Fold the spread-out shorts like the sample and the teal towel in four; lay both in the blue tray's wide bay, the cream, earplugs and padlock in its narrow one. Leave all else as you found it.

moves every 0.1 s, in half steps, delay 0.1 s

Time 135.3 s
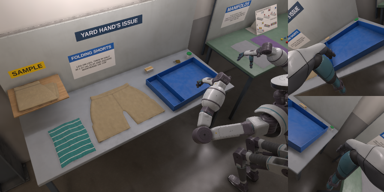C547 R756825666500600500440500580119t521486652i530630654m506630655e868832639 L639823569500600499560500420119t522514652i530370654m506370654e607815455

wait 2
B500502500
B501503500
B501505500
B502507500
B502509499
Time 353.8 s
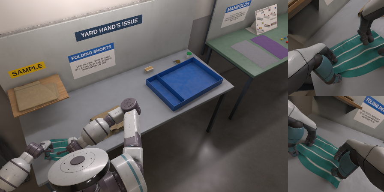C547 R377866456484599499479497598034t522530653i530585654m506585654e485786490 L336870450502600491518491402055t521480653i530404655m505404654e288821326

R500520500t500502500i500498500m500499500 Lm501499501
R500512500t500499500i500499500
Ri500500501m501500500
Rt500504500i500498500m500498500
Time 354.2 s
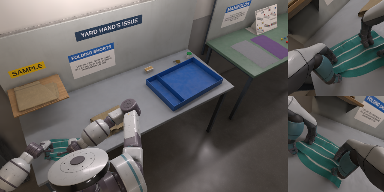C547 R377869456484599500479497598032t522531653i530583654m506584654e485788489 L336870450502600491518491402055t521480653i530404655m506405654e288821326

Rt500508499i500495499m500497499
Rt500510498i500493498m500496499
Rt500509498i500494498m500496499
Ri500496499
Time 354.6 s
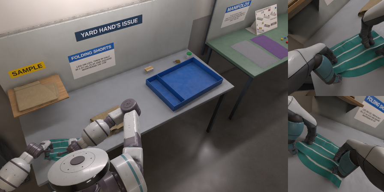C547 R378869456484599500479497598020t522539652i530578653m506581654e485788489 L336870450502600491518491402055t521480653i530404655m506405654e288821326

Rt500494502i500503501m500501501
Rt499496502i500501502m500499501
Rt500495502i500504502m500501501
Rt500504500i500498500m500498500 L500500500500500500500
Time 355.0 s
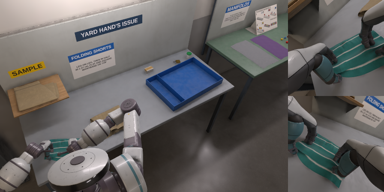C547 R378869456484599500479497598021t521537653i530579654m506579654e485788489 L336870450502600491518491402055t521480653i530404655m506405654e288821326

Rt501509498i500494498m500496499 Lm499499501
Rt501510498i500493498
Rt501508498m500496499
Rt500504499 Lm500499500
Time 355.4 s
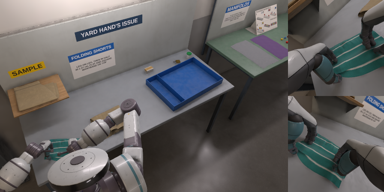C547 R377869457484599500479497598009t522545651i530573653m506576653e485788490 L336870450502600491518491402055t521480653i530404655m505404655e288821326

Rt499492502i500504502m500502501
Ri500505502
hold
hold
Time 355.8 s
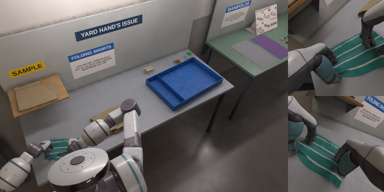C547 R377869456484599500479497598016t522540653i530576655m506577654e485788489 L336870450502600491518491402055t521480653i530404655m505404655e288821326

R503494500t500497500i500503500m500503500
R506488500t500498500i500501500m500502500 Lm500500499
R506484500t500496500i500504500m500504500
R506486500t500498500i500501500m500501500
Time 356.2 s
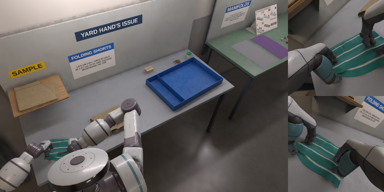C547 R378868456484599499479497598021t521537653i530579655m506579654e486787490 L336870450502600491518491402055t521480653i530404655m506404654e288821326

R511492500502502493500t500496500i500504500m500504500 Lm501501500
R518500499503502486500t500499500i500502500m500501500
R521504497504502483500t500496500i500504500m500504500
R521504497504504483500
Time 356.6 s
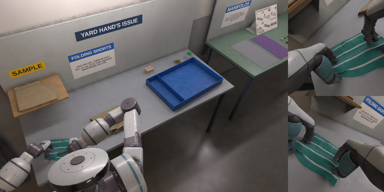C547 R381867456490599501480497598028t521534653i530582655m506582654e485786490 L336870449502600491518491402055t521480653i530404655m506404654e288821326

R514508498502502487500m500502500
R507512499t500499500
R503516500 Lm499500501
R500516500
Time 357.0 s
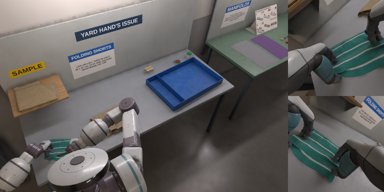C547 R384868456497600502481497598033t521531653i530584655m506584654e483785490 L336870449502600491518491402055t521480653i530404655m506405654e288821326

hold
hold
R500500500
Rt500503500i500497500m500497500
Rt501511498i500492498m500497499
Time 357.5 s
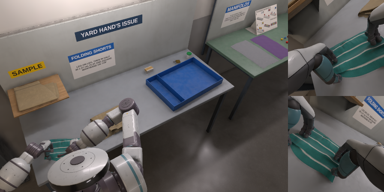C547 R384870456497600502481497598033t521531653i530584655m506584654e482786490 L336870450502600491518491402054t521480653i530404655m506405655e288821326

Rt502523494i500485496m500493498
Rt503529491i500481494m500491497
Rt503524491i499484495m500491497
Rt502515494i499489497m500492498 Lm500499500
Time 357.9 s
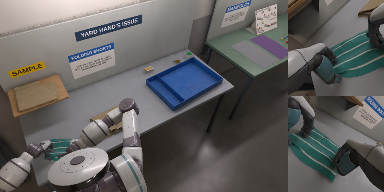C547 R384870456497600502481497598000t523555647i530568651m506576652e482786490 L336870450502600491518491402054t521480653i530404655m506405655e288821326

Rt501508497i499492497
Rt501504500i500494499m500499501
Rt502508497i500490497m500498500
Rt502508498i500491498m500498501
Rt503515494i500486495m500495499
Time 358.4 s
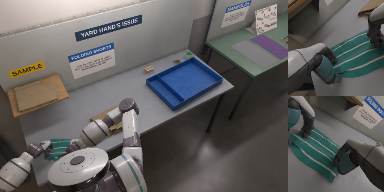C547 R384870456497600502481497598000t522556648i529569652m506570651e482786490 L336870449502600491518491402055t521480653i530404655m506404655e288821326

Rt503516494i500485494m500495499 Lm501500500
Rt503518492i500483493m500495498
Rm501495499 Lm500500499
Rt504518492i499482493
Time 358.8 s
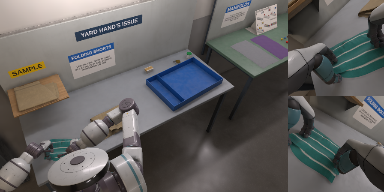C547 R384870456497600502481497598000t521558648i531568653m506566651e482786490 L336870449502600491518491402055t521480653i530404655m506405655e288821326

hold
Rm500496499
Rt503519491i497482492m500495498 Lm500500501
Ri497481492
Rt503520491
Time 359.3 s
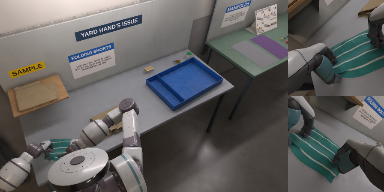C547 R384870456497600502481497598000t521558649i531568653m506564651e482786490 L336870449502600491518491402055t521480653i530404655m506404654e288821326

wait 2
R500500497i498480491m500496498
R499500493t504521490
R498500491
R498500491
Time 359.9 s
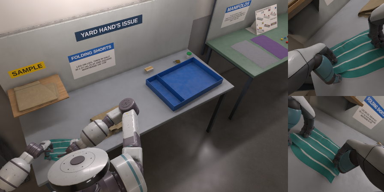C547 R384870455497600502481497598000t521558649i529568654m506563651e482786489 L336870450502600491518491402055t521480653i530404655m506405654e288821326

R499502490
R500502489
R499500487
R498500486
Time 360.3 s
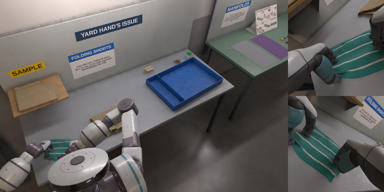C547 R384870453497600502481497598000t521558649i529568654m506563651e481787489 L336870450502600491518491402055t521480653i530404655m506405654e288821326

R498500486
R498500489
R499500493 Lm500499500
hold
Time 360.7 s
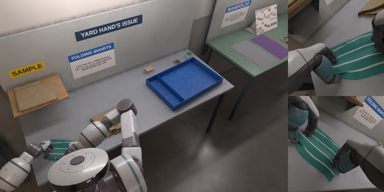C547 R383870451497600502481497598000t521558649i529568654m506563651e479788489 L336870449502600491518491402055t521480653i530404655m506405655e288821326

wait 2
L500502500
R500502500
R499504501 L499504499
R494504503500496500500 L495504494500496500500
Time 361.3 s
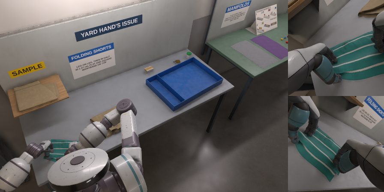C547 R383870450497600502481497598000t521558649i529568654m506563651e478788489 L336870449502600491518491402055t521480653i530404655m506404654e288821326

R493504504500494500500 L492502491500494500500
R491502505500492500500 L489502488500494500500
R491502505500492500500 L489502488499492499500
R500500500500500500500t501490504i501501501m500504503 L500500500500500500500m500500501
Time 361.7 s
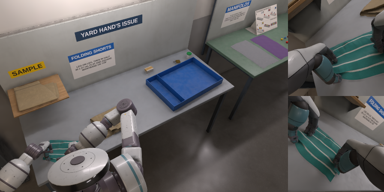C547 R382871451497600502477497597000t521558649i529568654m506563651e479788489 L335870448502600492521492403055t521480653i530404655m506404654e288821324

Rt501494504i501497501m500501503
Rm500500503
Rt500500502i500494500m500497501
Rt500503501i500493499m500496501
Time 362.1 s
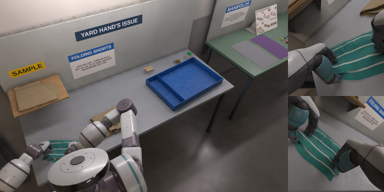C547 R382871451496600502478497597000t521551653i530567656m506564654e479787489 L335870448502600492521492402054t521480653i530404655m506405655e288821324

Rt500504500m500499500
Rt502515495i499487495m500495498
Rt504529488i498478491m500491495
R496504501500496500500t505536483i498474488m501488494 L496502496499496499500m500500499
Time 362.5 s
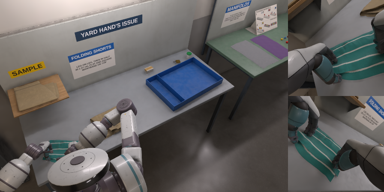C547 R382871451497600502478497597000t521553654i530564655m506561654e479787489 L335870448502600492521492402055t521480653i530404655m506405655e288821324

R488502505500490500500t505534484m501490495 L489502488499492499500
R483502508500488500500 L484502482499490499500
R483502508499488501500 L484500482499490499500
R484500506499488501500 L487502482499490501500
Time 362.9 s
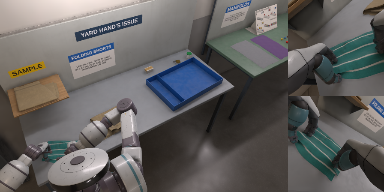C547 R380871452497600502472497596000t520555653i530564655m505558653e479787489 L333870446503600491525491404055t521480653i530404655m506405654e288821322

R486502508500486500500 L488502484499490501500m499499501
R483502508500486500500 L487504482500490500500
R480500508500488500500 L484504482500488500500
R479502506500488500500 L482504481500488500500
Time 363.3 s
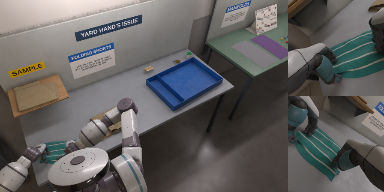C547 R377871453496600501463498593000t520555653i530564655m505558653e480785489 L330870442503600492532491406055t521480653i530404655m505404654e288820318

R477502508500486500500 L484502482499488499500
R478502509500486500500 L484502482499488499500m501500500
R478502509499486501500 L485502481497488500500
R477502508499486501500 L485504481499490501500
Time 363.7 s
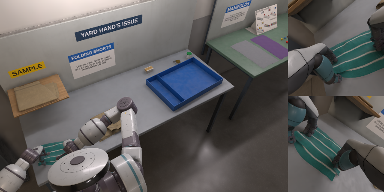C547 R372871455497600501455498589000t520555653i530564655m505558653e479784489 L327870439504600492540491409055t521480653i530404655m506404654e287819314

R476502506501486501500 L484502482500490500500
R476502506501488501500 L484502482499490499500
R476502506500488500500 L484502482499488499500
R476502509500488500500 L485502484499490499500
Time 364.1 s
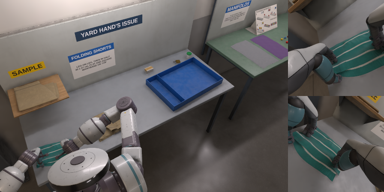C547 R368871456496600501447497585000t520555653i530564655m505558653e478783489 L324870435504600492546491412055t521480653i530404655m506405654e287818311

R476502506500488500500 L486502485500490500500m500499501
R477500505499490501500 L486502485499490501500
R477502505499490501500 L488502487499490501500
R479502506500490500500 L488502487499492499500m499499501
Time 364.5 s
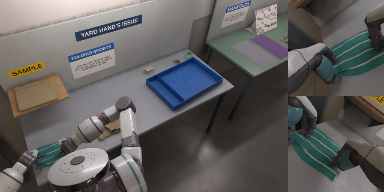C547 R363871457496600500440498580000t520555653i530564655m505558653e477782489 L322870432505600492553491415055t521480653i530404655m506404655e287817308

R480502505501490501500 L489502488499494499500
R481502503501492501500 L489502488500494500500
R483500502500492500500 L492502491500494500500
R486500502 L492502494
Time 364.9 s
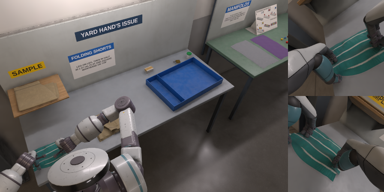C547 R359871458496600500435497576000t520555653i530564655m505558653e476781489 L320870429505600493556491418055t521480653i530404655m505404655e287817305

L496504498499498499500
R499502501
hold
Lm500499500
